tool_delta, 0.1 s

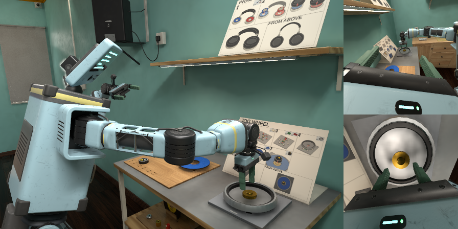R 272 452 855, 2 100 -1, -70 1 -72, 64. L -236 119 1309, 75 7 -65, -63 36 -69, 110. Base. Camera 538, -1 19 98, 100 5 0

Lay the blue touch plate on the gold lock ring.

R468490488501505485507 L500500500500500500500 B500500500
